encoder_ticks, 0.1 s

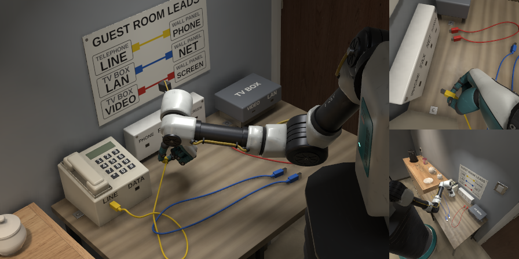R joints 16 25 85 6 -96 156, 471 -473 64, 62 -5 -78, -72 -45 -54, 0, tips 16 36 123, 17 58 125, 7 45 63, -11 43 56, -22 42 51. Torso joints 389. Base. Camera 289 830 1070, 6 -82 -57, -100 -3 -7
2233,2327,3021,2113,952,3821,0,16,36,123,17,58,125,7,45,63,-11,43,56,-22,42,51,389,0,0,2048

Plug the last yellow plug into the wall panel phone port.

2149,2443,3079,2336,1099,3838,0,19,59,114,21,35,115,7,45,63,-11,43,56,-21,41,52,389,0,0,2048
